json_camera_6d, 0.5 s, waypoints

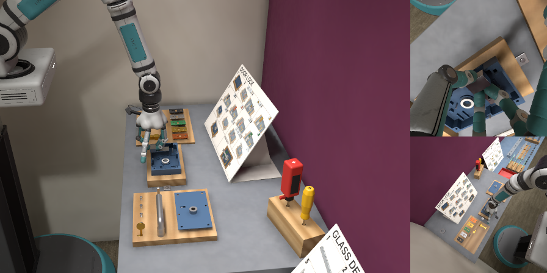R -186 34 1546, -1 86 51, 99 -6 12, 18, tips 0 -17 146, 108 -35 132, 9 15 146, -9 15 145, -112 -36 129. Base. Camera 1713, 2 -86 -51
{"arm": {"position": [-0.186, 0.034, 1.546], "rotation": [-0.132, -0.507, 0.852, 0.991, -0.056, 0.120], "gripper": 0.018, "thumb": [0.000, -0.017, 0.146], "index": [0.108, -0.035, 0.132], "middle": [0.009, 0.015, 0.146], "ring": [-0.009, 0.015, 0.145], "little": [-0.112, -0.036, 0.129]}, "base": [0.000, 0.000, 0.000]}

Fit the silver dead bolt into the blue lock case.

{"arm": {"position": [-0.187, 0.049, 1.555], "rotation": [-0.136, -0.505, 0.852, 0.991, -0.061, 0.122], "gripper": 0.003, "thumb": [0.000, 0.008, 0.130], "index": [0.111, -0.036, 0.129], "middle": [0.001, -0.006, 0.133], "ring": [-0.002, -0.005, 0.132], "little": [-0.112, -0.036, 0.130]}, "base": [0.000, 0.000, 0.000]}
